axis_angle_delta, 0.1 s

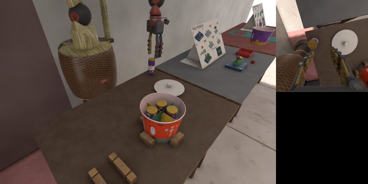R 384 274 174, 1 -2 -100, 100 -6 1, 63. Camera 1015 -343 528, -64 49 -59, 62 78 -2

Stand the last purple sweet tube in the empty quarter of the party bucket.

position: -2.9 1.9 -0.1; rotation: 0.29 0.27 0.92 2.6
